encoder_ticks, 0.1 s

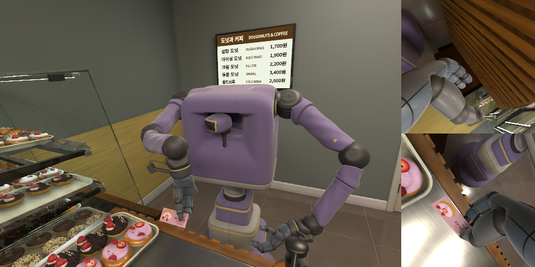R joints 77 4 -67 64 68 -89 -133, 587 -6 1012, 65 23 -72, -74 3 -67, 0, tips 17 32 105, 26 44 107, 7 44 107. L joints 53 50 -119 84 -137 -42 5, 373 187 810, 34 -87 36, -12 34 93, 53, tips 17 -6 105, 26 -75 106, 7 -75 106. Torso joints 396. Camera 1048 269 1422, -88 -38 -29, -38 92 -6
2923,2091,1285,2771,2822,1039,533,0,17,32,105,26,44,107,7,44,107,2646,2621,697,3004,493,1566,2101,53,17,-6,105,26,-75,106,7,-75,106,396

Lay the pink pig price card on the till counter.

2924,2096,1302,2797,2809,1021,544,0,18,41,102,26,38,104,7,40,104,2649,2638,710,3031,486,1581,2095,53,17,-6,106,26,-74,106,7,-75,106,372
